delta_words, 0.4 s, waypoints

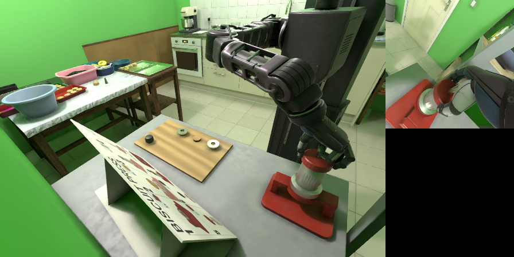R 265 311 290, 0 100 1, 88 0 -48, 54, tips 13 7 104, 20 73 105, 5 74 105, -8 33 51, -18 33 46. Base. Camera 1327, -4 58 81, 100 7 0

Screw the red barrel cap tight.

R right 0 cw 41 close 14t500515498i499490500m500493499r500500498l500500498 B500500500
